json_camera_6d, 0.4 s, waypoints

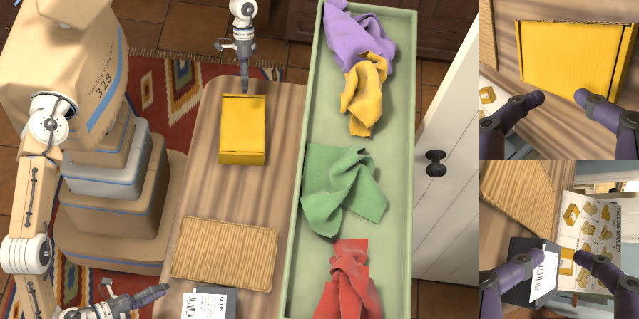R -198 338 1545, 84 -26 48, 31 -50 -81, 29, tips 0 -23 146, 0 22 146. L 15 -222 1805, 2 89 45, -5 -44 89, 29, tips 0 23 146, 0 -22 147. Base. Camera 1646, 1 -48 -88
{"right": {"position": [-0.198, 0.338, 1.545], "rotation": [-0.446, -0.828, 0.339, 0.307, -0.498, -0.811], "gripper": 0.029, "thumb": [0.000, -0.023, 0.146], "index": [0.000, 0.022, 0.146]}, "left": {"position": [0.015, -0.222, 1.805], "rotation": [-0.998, 0.040, -0.038, -0.051, -0.445, 0.894], "gripper": 0.029, "thumb": [0.000, 0.023, 0.146], "index": [0.000, -0.022, 0.147]}, "base": [0.000, 0.000, 0.000]}

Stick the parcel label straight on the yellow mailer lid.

{"right": {"position": [-0.203, 0.365, 1.531], "rotation": [-0.401, -0.860, 0.315, 0.287, -0.444, -0.849], "gripper": 0.029, "thumb": [0.000, -0.023, 0.146], "index": [0.000, 0.022, 0.146]}, "left": {"position": [0.015, -0.222, 1.804], "rotation": [-0.999, 0.040, -0.037, -0.051, -0.445, 0.894], "gripper": 0.030, "thumb": [0.000, 0.024, 0.147], "index": [0.000, -0.023, 0.147]}, "base": [0.000, 0.000, 0.000]}
